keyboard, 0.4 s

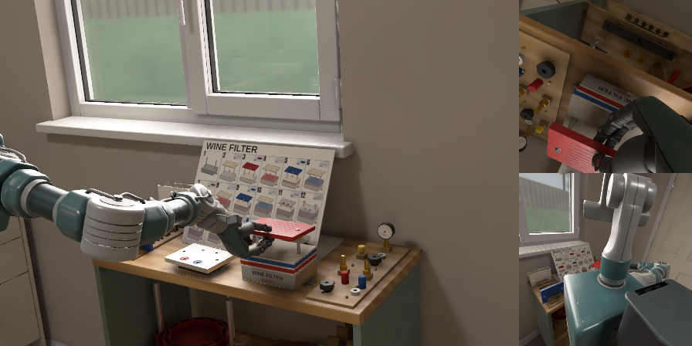R -24 572 1479, 74 9 66, -7 100 -5, 5, tips 15 36 124, 24 56 125, 6 56 125, -10 43 56, -22 42 51. Base. Camera 701, -2 27 96, 100 7 0

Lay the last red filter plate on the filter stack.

> f3 x5
